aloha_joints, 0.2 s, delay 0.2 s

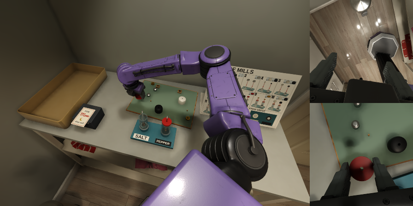R joints 107 54 60 97 -73 -95 -39, 552 -352 134, 13 -32 -94, -93 -37 0, 44. L joints 170 -17 -49 100 51 -104 -17, 364 434 458, 0 0 -100, 0 -100 0, 94. Torso joints 830. Base. Head -43 50. Camera 106 -53 682, 47 -45 -76, -69 -73 0
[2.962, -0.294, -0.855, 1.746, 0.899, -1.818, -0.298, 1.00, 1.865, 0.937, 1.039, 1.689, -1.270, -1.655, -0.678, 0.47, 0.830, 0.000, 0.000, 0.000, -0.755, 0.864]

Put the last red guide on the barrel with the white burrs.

[2.962, -0.294, -0.855, 1.748, 0.898, -1.814, -0.301, 1.00, 2.097, 1.124, 1.067, 2.106, -1.154, -1.839, -0.748, 0.38, 0.831, 0.000, 0.000, 0.000, -0.755, 0.864]
